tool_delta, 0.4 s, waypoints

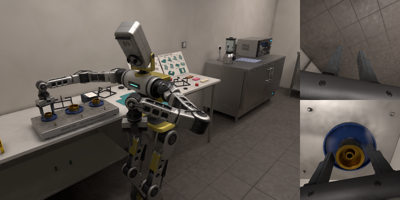R -723 609 1291, 0 100 0, -55 0 -83, 64. L -79 540 811, 0 100 0, 100 0 2, 30. Base. Camera 702, -1 37 93, 100 3 0

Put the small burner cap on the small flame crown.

R499497481500500500500 L500500500 B500500500
